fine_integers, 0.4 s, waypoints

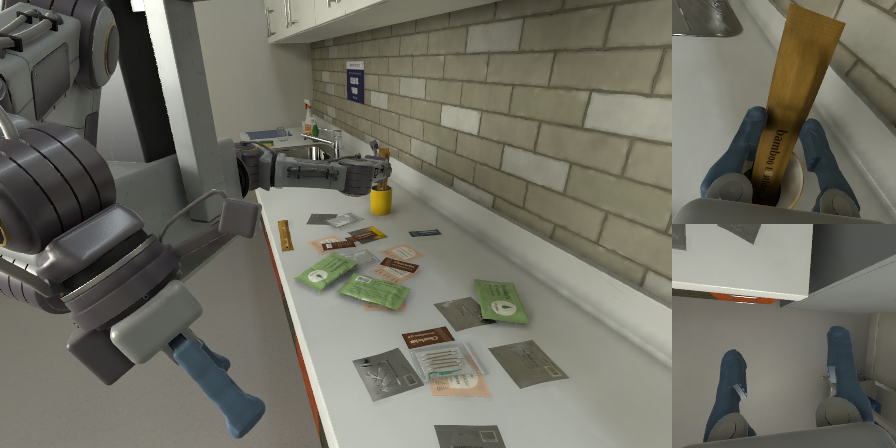R 344 -318 313, 48 10 -87, 74 -58 34, 72. L 256 775 155, -6 94 -32, 100 7 0, 31. Base. Camera 488 -474 531, -29 86 -42, 95 30 -4
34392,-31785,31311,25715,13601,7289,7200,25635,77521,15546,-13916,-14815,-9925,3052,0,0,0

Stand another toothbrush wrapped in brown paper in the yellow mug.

34393,-31779,31308,25716,13601,7292,7200,25612,77497,15489,-13925,-14821,-9912,5155,-21,37,-2
